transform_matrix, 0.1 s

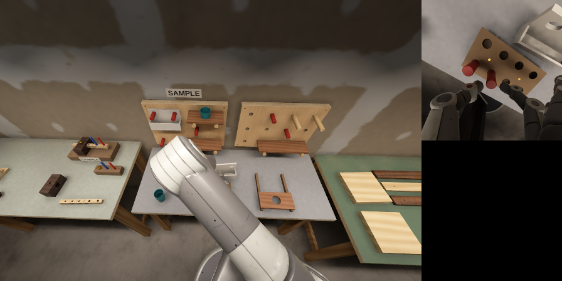R 343 399 129, 0 0 -100, 83 -56 0, 34, tips 0 -30 175, 30 125 157, 0 27 178, -30 125 157. Base. Head 28 50. Camera 8 193 1045, 57 30 -77, 47 -88 0
matrix: 0.559 0.829 -0.001 0.343 0.829 -0.559 -0.003 0.399 -0.003 0.001 -1.000 0.129; gripper: 0.034; thumb: 0.000 -0.030 0.175; index: 0.030 0.125 0.157; middle: 0.000 0.027 0.178; ring: -0.030 0.125 0.157
base: 0.000 0.000 0.000
head: 0.488 0.874

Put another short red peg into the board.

matrix: 0.560 0.829 0.000 0.343 0.829 -0.560 -0.001 0.399 -0.001 0.001 -1.000 0.109; gripper: 0.026; thumb: 0.000 -0.026 0.175; middle: 0.000 0.022 0.178
